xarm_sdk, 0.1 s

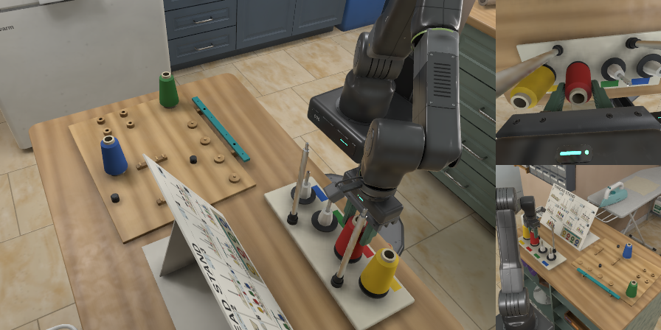R 455 381 114, 1 -1 -100, -7 -100 1, 45. Base. Camera 902 659 764, -38 -58 -72, -86 52 4
arm.set_servo_cartesian([455.1, 381.1, 113.8, 179.7, -0.3, -3.9])
arm.set_gripper_position(349)
base.move(0.0, 0.0, 0.0)

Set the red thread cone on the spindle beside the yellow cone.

arm.set_servo_cartesian([455.8, 380.7, 116.9, 179.6, -0.2, -3.9])
arm.set_gripper_position(465)
base.move(0.0, 0.2, 0.0)
